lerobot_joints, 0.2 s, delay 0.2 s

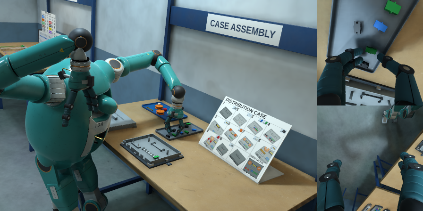R joints 119 110 -70 113 122 -115 -53, 298 -400 381, 1 0 -100, 0 100 0, 126, tips 0 -75 146, 12 74 147, -12 74 147. L joints 71 93 -79 117 -93 66 32, 374 381 34, 0 0 -100, 99 -17 0, 30, tips 0 24 145, 12 -24 146, -12 -23 146. Torso joints 469. Base. Camera 856 -1189 780, -33 88 -34, 92 38 9
{"right_j1.pos": 118.7, "right_j2.pos": 109.7, "right_j3.pos": -69.9, "right_j4.pos": 113.0, "right_j5.pos": 121.9, "right_j6.pos": -114.6, "right_j7.pos": -53.2, "right_grip.pos": 100, "right_thumb_x.pos": 0.0, "right_thumb_y.pos": -74.9, "right_thumb_z.pos": 145.6, "right_index_x.pos": 11.5, "right_index_y.pos": 73.7, "right_index_z.pos": 146.7, "right_middle_x.pos": -11.5, "right_middle_y.pos": 73.7, "right_middle_z.pos": 146.7, "left_j1.pos": 71.0, "left_j2.pos": 93.0, "left_j3.pos": -78.7, "left_j4.pos": 117.5, "left_j5.pos": -92.6, "left_j6.pos": 65.7, "left_j7.pos": 32.5, "left_grip.pos": 24, "left_thumb_x.pos": 0.0, "left_thumb_y.pos": 24.1, "left_thumb_z.pos": 145.1, "left_index_x.pos": 11.5, "left_index_y.pos": -23.7, "left_index_z.pos": 146.3, "left_middle_x.pos": -11.5, "left_middle_y.pos": -23.1, "left_middle_z.pos": 146.4, "t1.pos": 468.5, "forward.pos": 0.0, "left.pos": 0.0, "turn_left.pos": 0.0}

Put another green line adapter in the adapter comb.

{"right_j1.pos": 118.7, "right_j2.pos": 109.7, "right_j3.pos": -69.9, "right_j4.pos": 113.0, "right_j5.pos": 121.9, "right_j6.pos": -114.7, "right_j7.pos": -53.2, "right_grip.pos": 100, "right_thumb_x.pos": 0.0, "right_thumb_y.pos": -74.9, "right_thumb_z.pos": 145.6, "right_index_x.pos": 11.5, "right_index_y.pos": 73.6, "right_index_z.pos": 146.8, "right_middle_x.pos": -11.5, "right_middle_y.pos": 73.6, "right_middle_z.pos": 146.8, "left_j1.pos": 69.6, "left_j2.pos": 91.8, "left_j3.pos": -79.3, "left_j4.pos": 116.7, "left_j5.pos": -94.2, "left_j6.pos": 64.2, "left_j7.pos": 33.0, "left_grip.pos": 24, "left_thumb_x.pos": 0.0, "left_thumb_y.pos": 22.7, "left_thumb_z.pos": 145.1, "left_index_x.pos": 11.5, "left_index_y.pos": -22.2, "left_index_z.pos": 146.2, "left_middle_x.pos": -11.5, "left_middle_y.pos": -21.6, "left_middle_z.pos": 146.4, "t1.pos": 468.5, "forward.pos": 0.0, "left.pos": 0.0, "turn_left.pos": 0.0}
